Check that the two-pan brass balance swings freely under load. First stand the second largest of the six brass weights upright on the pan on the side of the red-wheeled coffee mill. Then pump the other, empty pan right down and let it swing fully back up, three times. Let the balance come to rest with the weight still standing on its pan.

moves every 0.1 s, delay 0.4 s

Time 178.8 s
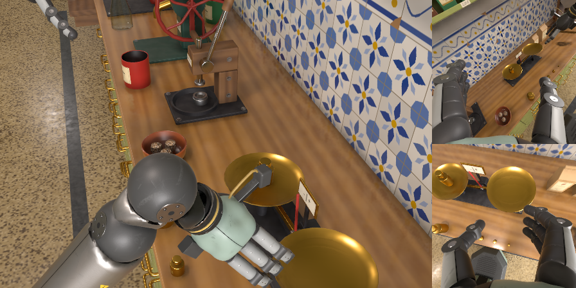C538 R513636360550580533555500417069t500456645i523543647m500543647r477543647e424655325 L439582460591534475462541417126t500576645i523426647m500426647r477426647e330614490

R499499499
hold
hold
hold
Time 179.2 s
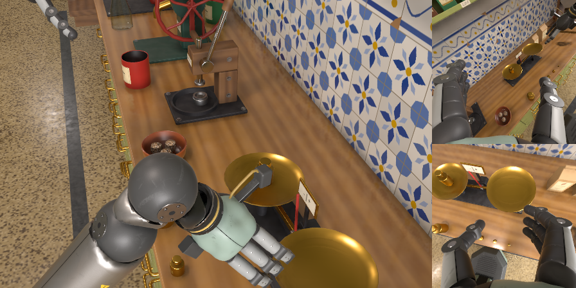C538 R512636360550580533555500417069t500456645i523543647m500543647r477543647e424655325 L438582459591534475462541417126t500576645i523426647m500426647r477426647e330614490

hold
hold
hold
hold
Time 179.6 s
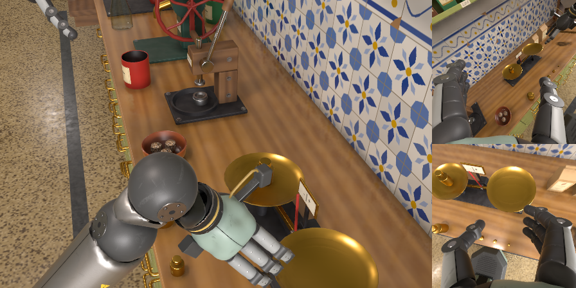C538 R512636360550580533555500417069t500456645i523543647m500543647r477543647e424655325 L439582459591534475462541417126t500576645i523426647m500426647r477426647e330614490

hold
hold
hold
hold
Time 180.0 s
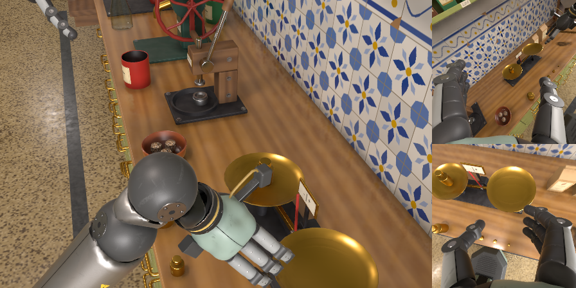C538 R512636360550580533555500417069t500456645i523543647m500543647r477543647e424655325 L439582459591534475462541417126t500576645i523426647m500426647r477426647e330614490

hold
hold
hold
hold
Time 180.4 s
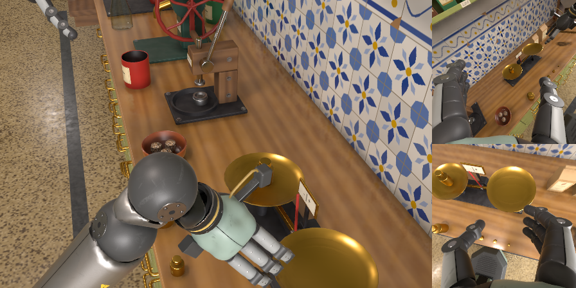C538 R512636360550580533555500417069t500456645i523543647m500543647r477543647e424655325 L439582459591534475462541417126t500576645i523426647m500426647r477426647e330614490

done
